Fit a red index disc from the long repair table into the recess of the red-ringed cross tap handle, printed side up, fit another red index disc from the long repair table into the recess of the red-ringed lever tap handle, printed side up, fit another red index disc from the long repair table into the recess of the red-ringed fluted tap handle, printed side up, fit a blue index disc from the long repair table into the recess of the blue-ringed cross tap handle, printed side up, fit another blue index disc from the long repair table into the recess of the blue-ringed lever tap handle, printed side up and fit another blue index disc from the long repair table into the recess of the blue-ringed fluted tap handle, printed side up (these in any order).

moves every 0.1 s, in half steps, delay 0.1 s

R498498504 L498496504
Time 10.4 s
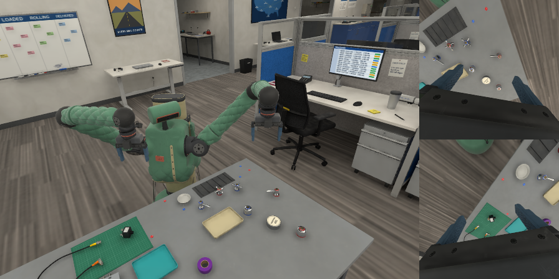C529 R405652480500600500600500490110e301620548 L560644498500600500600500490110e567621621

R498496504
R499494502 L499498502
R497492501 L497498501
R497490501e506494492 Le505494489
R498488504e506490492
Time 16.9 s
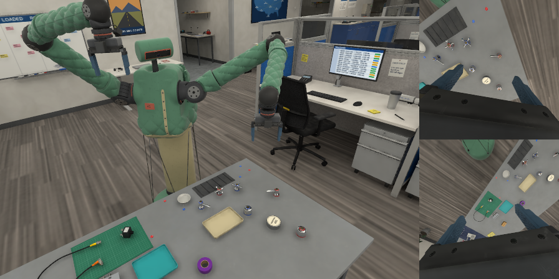C529 R405553480500600500600500490110e300520549 L560645498499600500600501491110e590553617

L498496505500502500460
L495496522500506500460
L489494539498510499460
R498496505 L483494562498520499460
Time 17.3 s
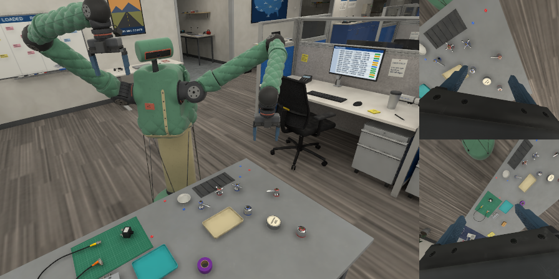C529 R406553480500600500600500490110e300520549 L559645502500600500599500487070e590552620

L479496580500532500460
L478496593500538500471
L476496597501538498500e484486570
L476496597501536498500e479484570
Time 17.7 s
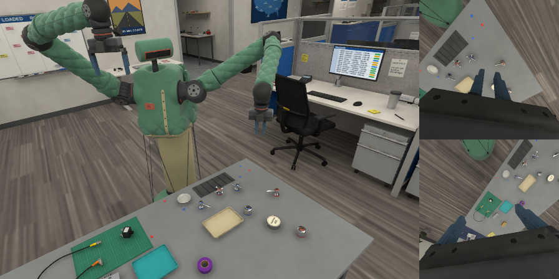C529 R405552480500600500600500490110e300520549 L555645520500600499593500462022e586549637

L475500594502536501500e480490568
R497498501 L478520587502538501500
L481544575502538501500
L486566560500538500500
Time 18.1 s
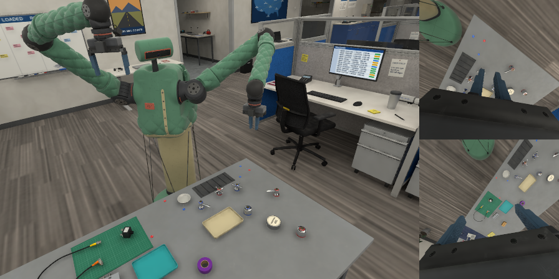C529 R405552480500600500600500490110e300520548 L551649538500600500579500439022e582548652

L489580543501538498500
L492586532501536498500
L492590523500536500500
L494592519500538500500
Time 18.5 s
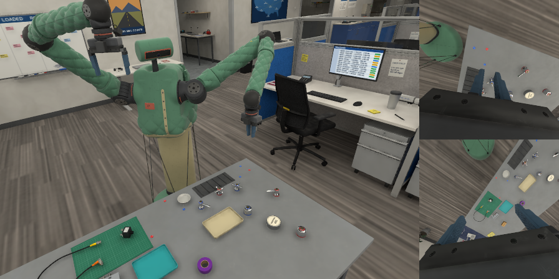C529 R406553480500600500600500490110e301520548 L549668545500600500560500420022e585552650

L494592517501538498500
L495592515501536498500
L495590511500536500500
L497592507500538500500
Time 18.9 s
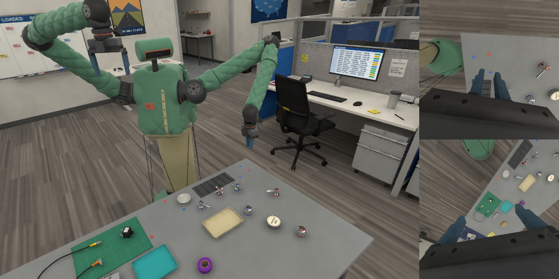C529 R405552480500600500600500490110e300520548 L549689548500600500535500406022e591559641

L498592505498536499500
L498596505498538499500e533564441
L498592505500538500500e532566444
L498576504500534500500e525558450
